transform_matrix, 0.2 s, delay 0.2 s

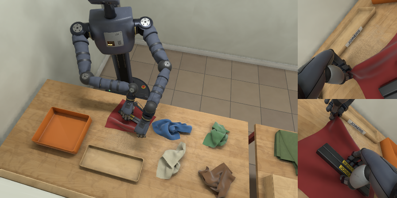R 567 59 17, 0 0 -100, 88 -48 0, 34, tips 17 27 124, 21 78 125, 4 75 125, -13 73 122, -27 73 109. L 724 116 69, 0 0 -100, -77 64 0, 0, tips 14 -37 126, 21 -51 126, 4 -50 126, -13 -47 121, -28 -49 109. Base. Camera 1194 135 1219, -53 5 -85, 11 99 -1
right matrix: 0.480 0.877 0.004 0.567 0.877 -0.480 -0.002 0.059 0.000 0.004 -1.000 0.017; gripper: 0.034; thumb: 0.017 0.027 0.124; index: 0.021 0.078 0.125; middle: 0.004 0.075 0.125; ring: -0.013 0.073 0.122; little: -0.027 0.073 0.109
left matrix: -0.643 -0.766 0.002 0.724 -0.766 0.643 0.003 0.116 -0.004 0.000 -1.000 0.069; gripper: 0.000; thumb: 0.014 -0.037 0.126; index: 0.021 -0.051 0.126; middle: 0.004 -0.050 0.126; ring: -0.013 -0.047 0.121; little: -0.028 -0.049 0.109
base: 0.000 0.000 0.000

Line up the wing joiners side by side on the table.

right matrix: 0.480 0.877 0.003 0.566 0.877 -0.480 -0.002 0.059 0.000 0.004 -1.000 0.016; gripper: 0.019; thumb: 0.018 0.054 0.115; index: 0.020 0.065 0.123; middle: 0.004 0.065 0.123; ring: -0.012 0.070 0.121
left matrix: -0.644 -0.765 0.002 0.724 -0.765 0.644 0.003 0.116 -0.003 0.001 -1.000 0.069; thumb: 0.017 -0.057 0.119; index: 0.020 -0.040 0.122; middle: 0.004 -0.045 0.123; little: -0.027 -0.049 0.109
